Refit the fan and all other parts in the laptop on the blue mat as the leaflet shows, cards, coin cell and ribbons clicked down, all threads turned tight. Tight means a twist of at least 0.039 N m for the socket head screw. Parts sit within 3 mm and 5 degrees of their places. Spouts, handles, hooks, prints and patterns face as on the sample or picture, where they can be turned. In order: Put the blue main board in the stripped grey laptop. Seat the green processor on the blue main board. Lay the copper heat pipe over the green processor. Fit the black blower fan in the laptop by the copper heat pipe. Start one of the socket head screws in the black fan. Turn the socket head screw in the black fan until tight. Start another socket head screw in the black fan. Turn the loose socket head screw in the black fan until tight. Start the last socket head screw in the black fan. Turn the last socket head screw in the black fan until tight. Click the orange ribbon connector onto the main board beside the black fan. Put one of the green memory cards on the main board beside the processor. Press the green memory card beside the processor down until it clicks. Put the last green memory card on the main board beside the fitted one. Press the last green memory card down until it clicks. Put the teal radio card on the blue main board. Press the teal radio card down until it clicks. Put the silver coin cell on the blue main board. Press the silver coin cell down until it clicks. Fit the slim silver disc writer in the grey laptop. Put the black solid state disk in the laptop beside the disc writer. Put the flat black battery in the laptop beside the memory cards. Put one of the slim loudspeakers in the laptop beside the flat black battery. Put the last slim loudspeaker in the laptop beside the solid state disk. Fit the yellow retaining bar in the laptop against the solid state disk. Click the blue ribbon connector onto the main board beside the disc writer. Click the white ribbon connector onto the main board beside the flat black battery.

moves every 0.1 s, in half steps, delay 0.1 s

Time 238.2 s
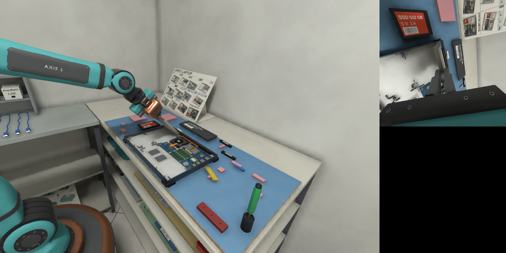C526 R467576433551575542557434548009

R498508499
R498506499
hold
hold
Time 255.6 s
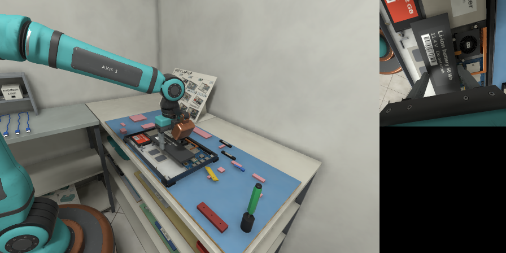C526 R483591396500600501576499564070

R473506448
R483506470
R492504485
R495502493
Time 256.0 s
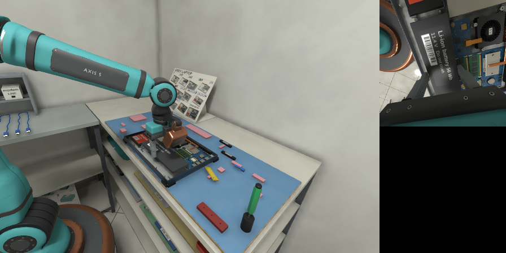C526 R478593387500600500576500564070

R497500497
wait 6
R497496500
hold
hold
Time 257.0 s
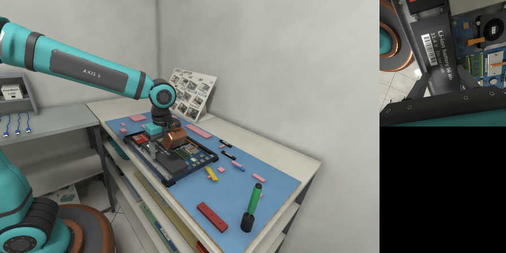C526 R478594386500600500576500564070

hold
R500498500
R499502502
R499506502
R497508500
R498508499
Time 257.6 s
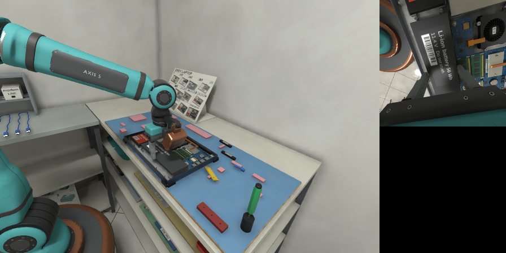C526 R478595386500600500576500564070

R498508499
R499508502
R499508502
R497506500
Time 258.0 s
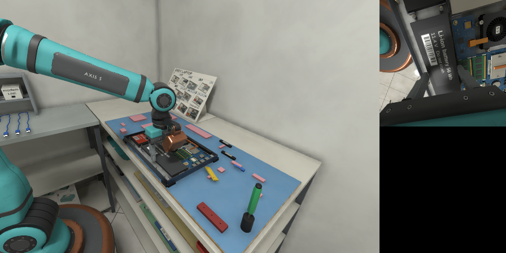C526 R478597386500600500576500564070

R498506499
R498504499500500500500
hold
R497502500500500500510
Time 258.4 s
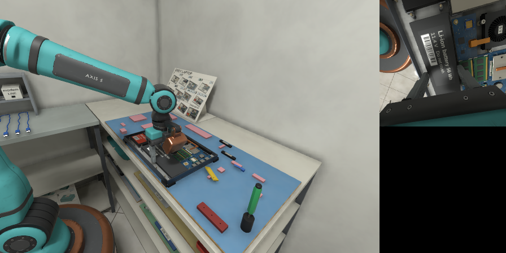C526 R478598386500600500576500564070

R497500500502500501503
hold
hold
hold
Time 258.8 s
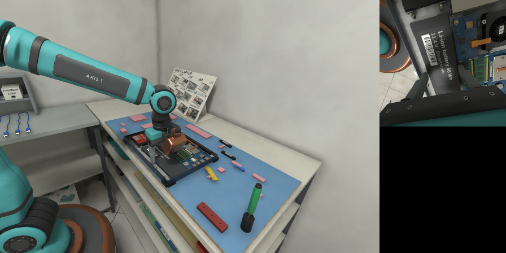C526 R478599386500600500576500564073

hold
R498486499
R503476500498498499500
R520468504497490497500
R543470508495476496506
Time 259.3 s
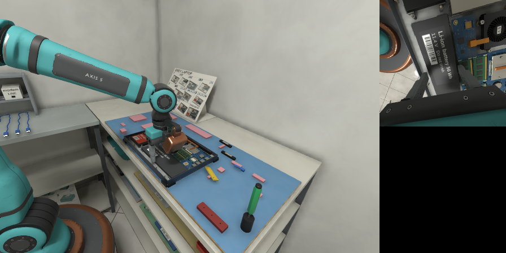C526 R478597386500600500576500565073

R579478513492454491500
R604488516490436485500
R614494520488422481500
R613496521490418478500
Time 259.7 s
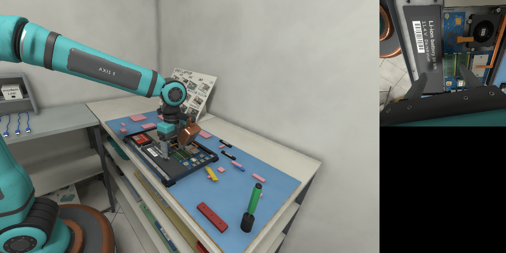C526 R491593389506600496557500582079

R609496522494414476500
R605496522498414475500
R605496523501414473500
R606496526504416474500
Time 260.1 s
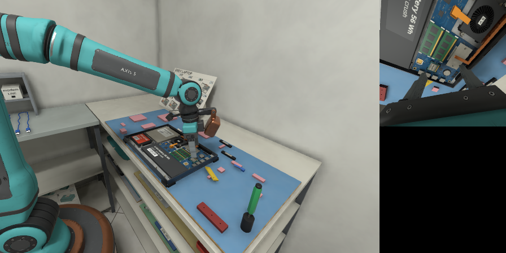C526 R512593393521598499506500600079

R612496529508416475500
R616496530509420477500
R607500527509434482500
R590504522509452487500
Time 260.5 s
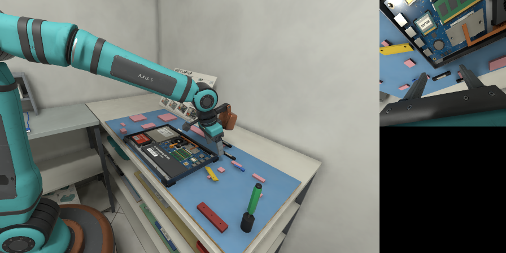C526 R533592398531593517453500589079

R560506514506474492500
R537508508
R515506504501498498500
R504504501
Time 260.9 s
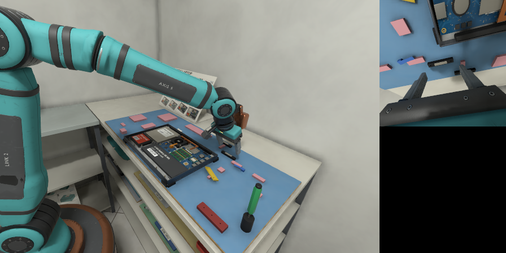C526 R546594402532591527435500576079

hold
hold
hold
R499510502
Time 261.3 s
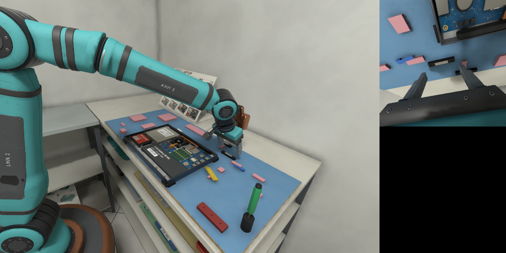C526 R547595402532591527435500576079

R499522502
R499528502
R497522500
R497512500
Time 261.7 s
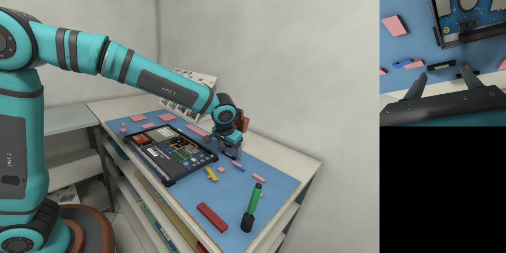C526 R547599402532591527435500576079

R497506500
hold
hold
R497496500501500498486
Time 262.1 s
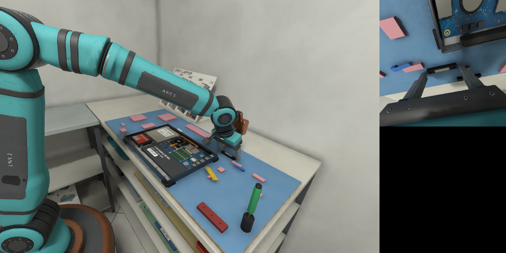C526 R547601402532591527435500576079

hold
hold
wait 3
R498490499
R498480499
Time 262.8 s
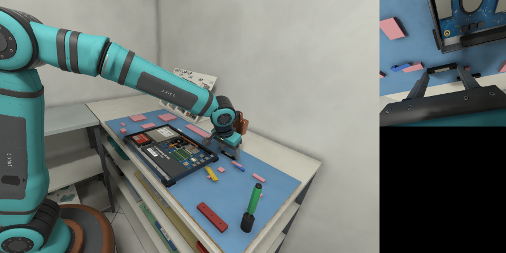C526 R547601402532590528435500576069

R493466496
R481456492
R449454477
R417460461
